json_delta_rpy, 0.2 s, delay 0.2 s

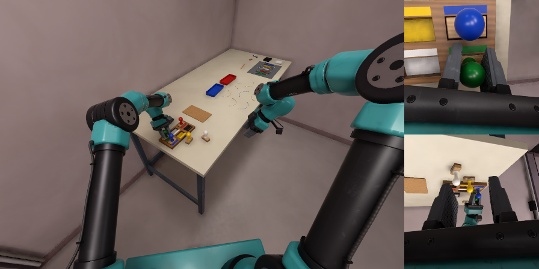R 554 -288 181, 14 47 -87, -96 27 0, 43. L 706 120 47, -41 -28 -87, -58 82 1, 26. Camera 50 -10 703, 69 -8 -72, -12 -99 0

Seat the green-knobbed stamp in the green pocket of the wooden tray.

{"left": {"grip": 0.46}}
